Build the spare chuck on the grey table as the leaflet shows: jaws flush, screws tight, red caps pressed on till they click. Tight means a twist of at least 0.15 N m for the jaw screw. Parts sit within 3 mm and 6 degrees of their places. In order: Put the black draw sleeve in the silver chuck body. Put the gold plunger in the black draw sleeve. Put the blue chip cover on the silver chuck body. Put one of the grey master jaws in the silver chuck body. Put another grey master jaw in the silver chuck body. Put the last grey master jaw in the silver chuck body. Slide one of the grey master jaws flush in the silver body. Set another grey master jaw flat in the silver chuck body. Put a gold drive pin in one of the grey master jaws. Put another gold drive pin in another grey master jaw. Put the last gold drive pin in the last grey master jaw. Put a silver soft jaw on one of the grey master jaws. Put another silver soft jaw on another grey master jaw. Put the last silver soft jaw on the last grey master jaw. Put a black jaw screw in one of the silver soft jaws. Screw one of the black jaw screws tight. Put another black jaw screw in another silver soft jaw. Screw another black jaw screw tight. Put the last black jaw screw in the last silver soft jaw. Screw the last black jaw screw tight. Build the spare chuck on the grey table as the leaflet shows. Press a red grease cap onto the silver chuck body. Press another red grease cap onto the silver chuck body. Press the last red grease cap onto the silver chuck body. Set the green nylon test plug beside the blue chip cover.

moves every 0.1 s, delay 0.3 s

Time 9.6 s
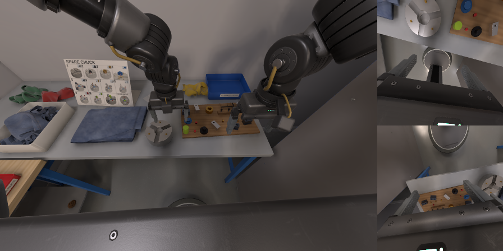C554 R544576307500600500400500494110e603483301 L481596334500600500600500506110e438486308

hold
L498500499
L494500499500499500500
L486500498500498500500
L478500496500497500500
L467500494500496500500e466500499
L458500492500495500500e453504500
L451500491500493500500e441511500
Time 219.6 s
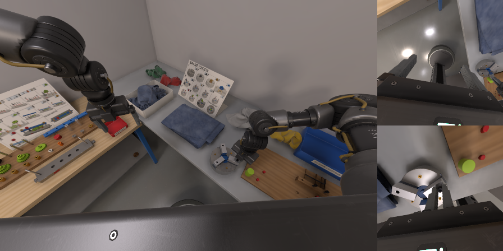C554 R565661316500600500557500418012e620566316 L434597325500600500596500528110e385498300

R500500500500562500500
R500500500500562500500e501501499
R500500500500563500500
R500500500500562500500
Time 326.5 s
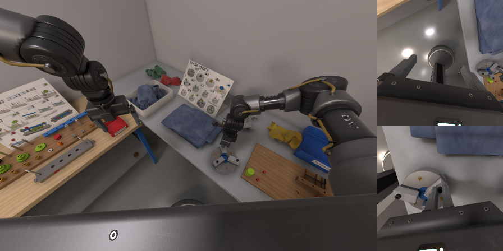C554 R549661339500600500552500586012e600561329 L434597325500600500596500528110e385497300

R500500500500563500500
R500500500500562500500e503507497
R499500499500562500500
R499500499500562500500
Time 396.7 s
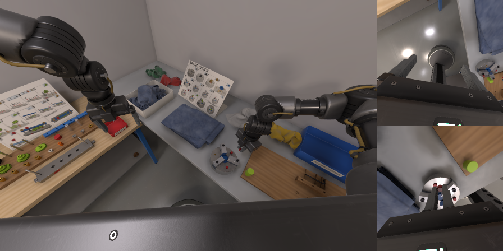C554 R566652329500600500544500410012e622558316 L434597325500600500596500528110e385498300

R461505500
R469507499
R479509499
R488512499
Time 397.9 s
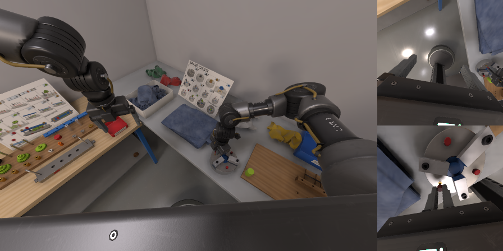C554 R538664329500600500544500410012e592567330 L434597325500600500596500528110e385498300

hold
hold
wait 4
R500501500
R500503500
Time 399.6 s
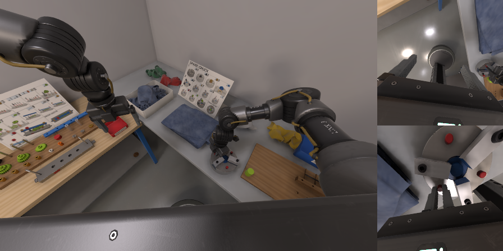C554 R538669330500600500544500410012e592571330 L434597325500600500596500528110e385498301

hold
hold
hold
hold
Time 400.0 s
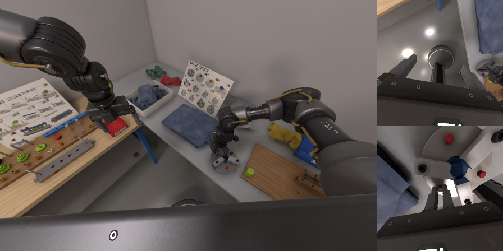C554 R538669329500600499544500410012e592571329 L434597325500600500596500528110e385498300

R500500500500500500510
hold
hold
hold
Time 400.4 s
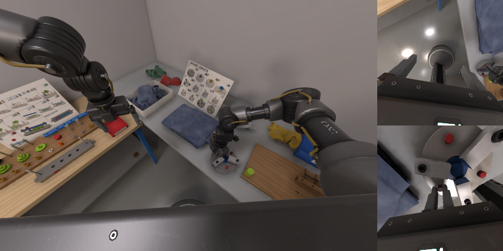C554 R538669330500600500544500410012e592571330 L434597325500600500596500528110e385498300

R500497499
R501490500
R500482501
R500477500
R501476499
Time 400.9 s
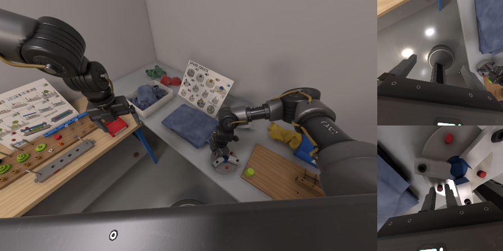C554 R538668329500600500544500410022e592570330 L434597325500600500596500528110e385498300

R504478497500501500500
R509481496500502500505e509483500
R515486492500504500500e512480499
R522490488499505500512e517481496
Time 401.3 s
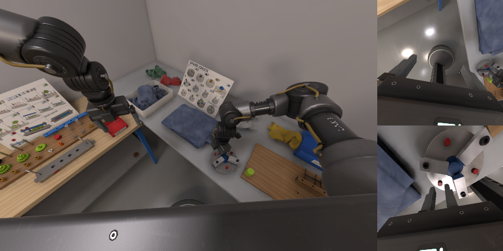C554 R538660329500600500544500410022e593566330 L434597325500600500596500528110e385498300

R530494484499507500500
R536497481500509500508
R541500478500510500500
R544503476500511500508
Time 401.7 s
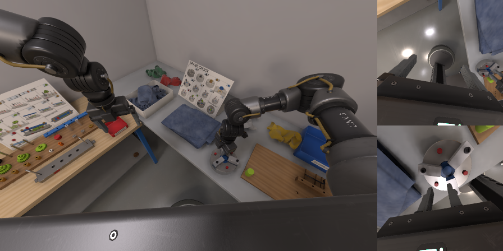C554 R544654326500600500539500408034e599559330 L434597325500600500596500528110e385498300

R544505476500511500500
R542507477500510500500
R541510478499510499500e538503468
R536512481499509499500e532503470
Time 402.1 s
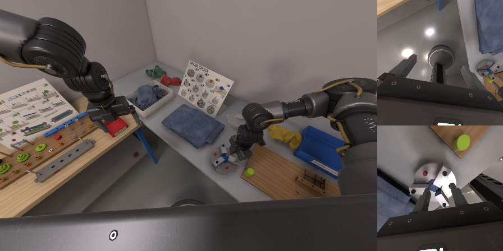C554 R560654318500600500526500403051e615558321 L434597325500600500596500528110e385498300

R529513484500507500500e525505472
R522514488500505500503
R514514493500504500500
R508514496
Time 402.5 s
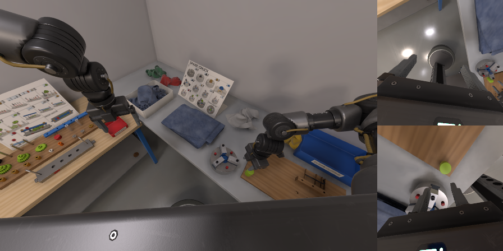C554 R577658309500600500512500401050e631560308 L434597325500600500596500528110e385498300

R503512498
R501508499
R500504500
hold
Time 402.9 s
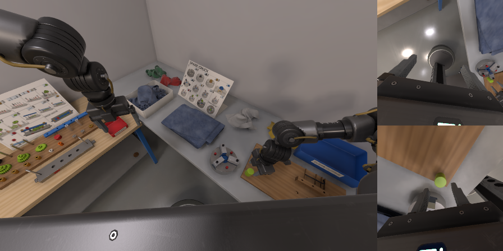C554 R584664305500600500506500400053e636563301 L434597325500600500596500528110e385498300

hold
hold
hold
R499506500
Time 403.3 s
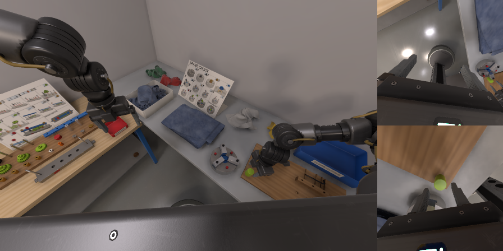C554 R584666305500600500506500400053e637564300 L434597325500600500596500528110e385498300

R500512500
R500516499
R500515500
R500513500
R500511500
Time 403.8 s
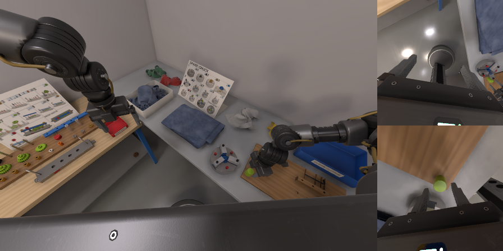C554 R584669305500600500506500400053e636566300 L434597325500600500596500528110e385498300

R500507500
hold
hold
R500499499500500500460
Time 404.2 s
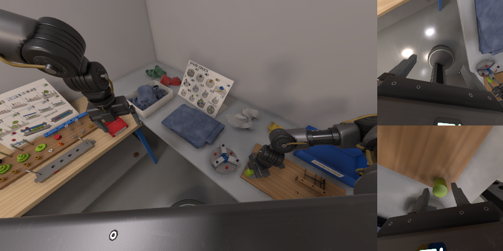C554 R584675305500600500506500400053e635569300 L434597325500600500596500528110e385498300

R500499499500500500460
R500500500500500500460
R500500500500500500463
hold
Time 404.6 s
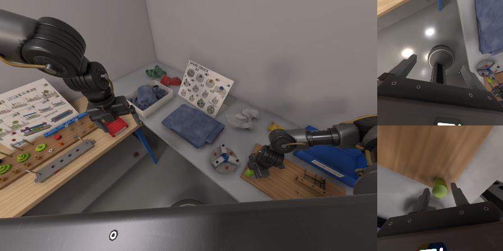C554 R584675305500600500506500400044e635570300 L434597325500600500596500528110e385498300

hold
R500491500
R500480500
R500471500e504480502
R499466500
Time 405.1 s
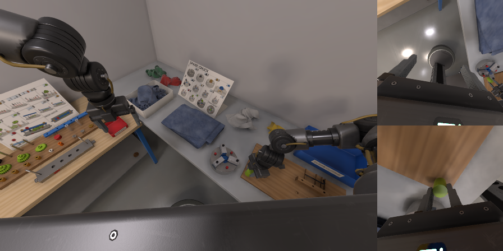C554 R584674305500600500506500400033e635570300 L434597325500600500596500528110e385498300

R497464502
R494465503
R488469507
R482473511
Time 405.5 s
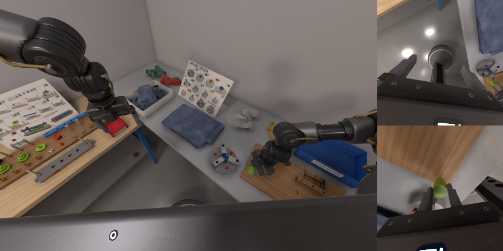C554 R584662305500600500506500400033e637563301 L434597325500600500596500528110e385498301

R474480514
R468485517
R464492520e463492534
R462496522
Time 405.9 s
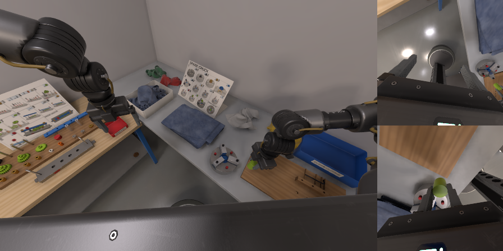C554 R576649309500600500506500400033e631554308 L434597325500600500596500528110e385498301

R463500521
R466503518
R472507515
R478508512
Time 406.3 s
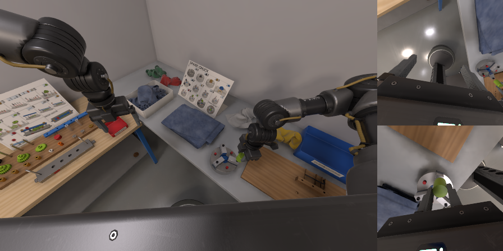C554 R563647317500600500506500400033e620552318 L434597325500600500596500528110e385498300

R485509508
R491509504
R496509502
R499508501
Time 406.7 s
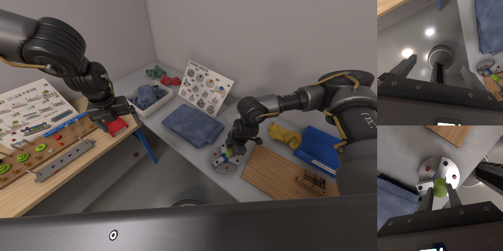C554 R552650323500600499506499400033e608555326 L434597325500600500596500528110e385498300

hold
hold
hold
R500500499
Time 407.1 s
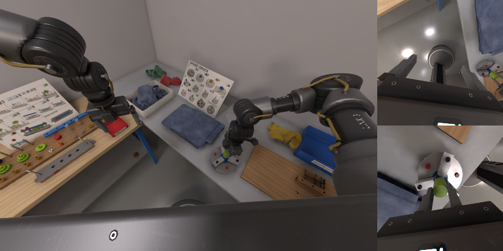C554 R551653324500600500506500400033e605558327 L434597325500600500596500528110e385498300

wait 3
R500500500
R499501500
R499502500
R500504500
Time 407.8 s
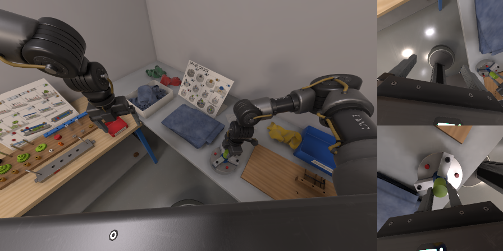C554 R551653323500600500506500400033e605558327 L434597325500600500596500528110e385498300

R500505499
R500506499
R500506500
R500506500
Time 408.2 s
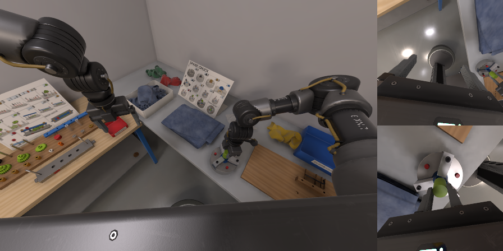C554 R551655323500600500506500400033e605559327 L434597325500600500596500528110e385498300

R500506500
R500506500
R500505500
R500505499
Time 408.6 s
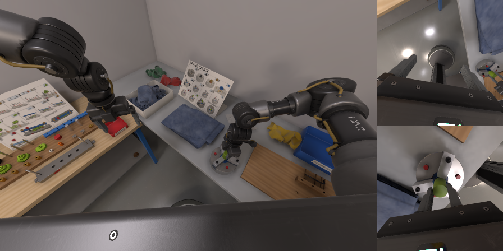C554 R550658323500600500506500400033e605561327 L434597325500600500596500528110e385498300

R500506499
R500506500
R500505500
R500504500
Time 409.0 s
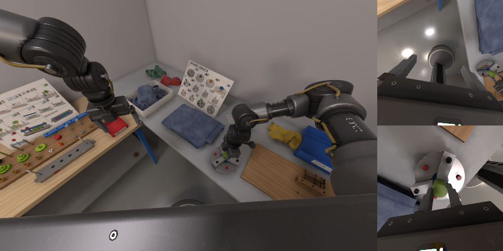C554 R550660323500600500506500400033e604563326 L434597325500600500596500528110e385498300

hold
R500500500
hold
hold
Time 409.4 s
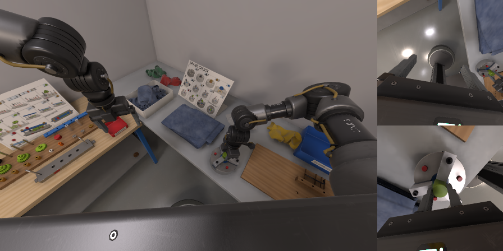C554 R550661323500600500506500400033e604564326 L434597325500600500596500528110e385498301

hold
hold
hold
R500500500500500500510
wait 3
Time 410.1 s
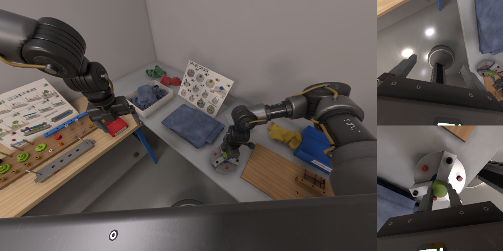C554 R550661323500600500506500400033e604564326 L434597325500600500596500528110e385498300

R500499500
R500494499
R500489500
R500485500
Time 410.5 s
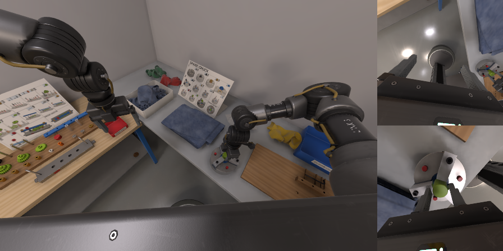C554 R550661323500600500506500400043e604564326 L434597325500600500596500528110e385498300

R501483500
R503483502
R507483505500500500507
R513484508
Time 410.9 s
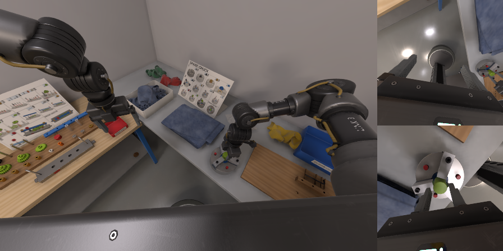C554 R551657323500600500506500400043e605562326 L434597325500600500596500528110e385498300

R519485512500500500514
R525488515
R527489517
R525490516
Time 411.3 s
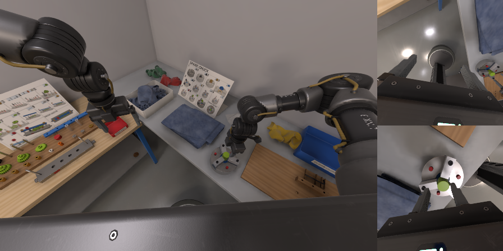C554 R554650326500600500506500400056e608556325 L434597325500600500596500528110e385498300

R522491514
R515494510
R509496506500500500503
hold
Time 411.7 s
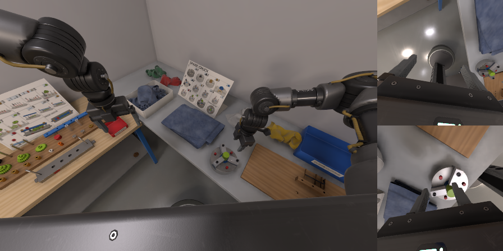C554 R566645333500600500506500400057e619551319 L434597325500600500596500528110e385498300

hold
hold
hold
hold
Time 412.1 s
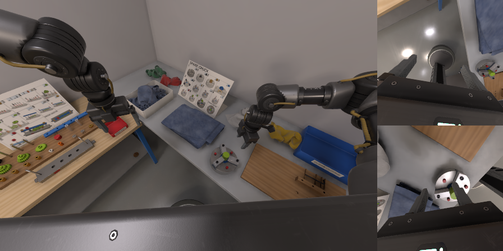C554 R568644335500600500506500400060e621550318 L434597325500600500596500528110e385498300

hold
hold
hold
hold
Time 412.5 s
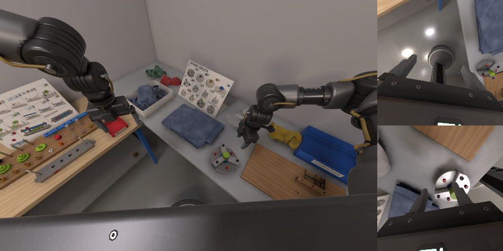C554 R568644335500600500506500400060e621550318 L434597325500600500596500528110e385498300

hold
hold
hold
hold
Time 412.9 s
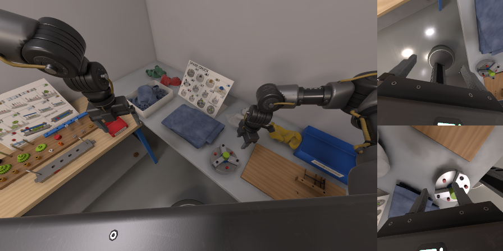C554 R568644335500600500506500400060e621550318 L434597325500600500596500528110e385498300

done
